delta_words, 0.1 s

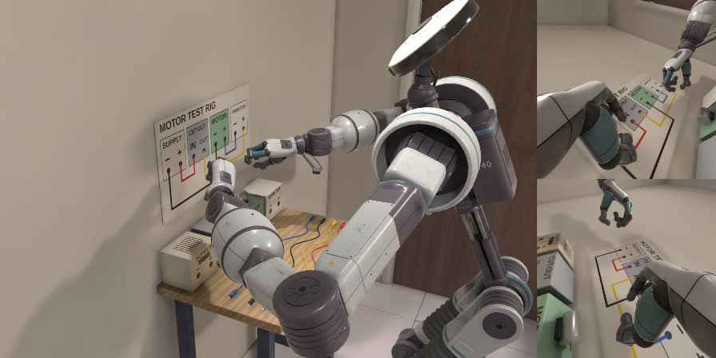R -66 668 1681, -82 53 22, -54 -57 -62, 14, tips 24 33 134, 26 81 135, 8 55 93. L -171 609 1393, -48 47 74, -18 77 -61, 14, tips 24 -34 134, 26 -81 136, 8 -54 93. Base. Camera 931, 0 40 92, 100 0 0

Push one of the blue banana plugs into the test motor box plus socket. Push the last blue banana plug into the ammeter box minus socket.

R right 22 down 23 near 4 tipaway 7 ccw 13 close 1t500502500i500500500 L right 16 down 38 away 20 tipnear 2 cw 6 tipleft 6 close 1t500499499i500503499m500500499 B500500500
